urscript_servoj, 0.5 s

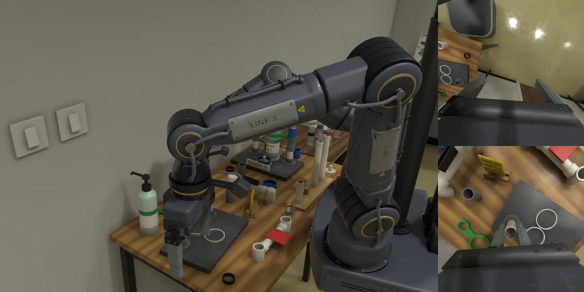R joints -11 68 17 66 -37 76 11, 521 -29 103, -22 -13 -97, -51 86 0, 24. L joints 29 4 -3 92 -18 73 -28, 349 470 324, 0 0 -100, 0 100 0, 110. Torso joints 525. Base. Camera 106 974 791, 32 -84 -43, -93 -36 1
servoj([-0.1970, 1.1804, 0.2932, 1.1477, -0.6396, 1.3265, 0.1905]) # right
rq_move(199) # right
servoj([0.5063, 0.0781, -0.0457, 1.6102, -0.3054, 1.2783, -0.4886]) # left
rq_move(0) # left
set_torso([0.525])
set_base([0.000, 0.000, 0.0000])

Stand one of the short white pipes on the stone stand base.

servoj([-0.1930, 1.1984, 0.2851, 1.1507, -0.6464, 1.3064, 0.1939]) # right
rq_move(227) # right
set_base([0.000, 0.000, 0.0003])
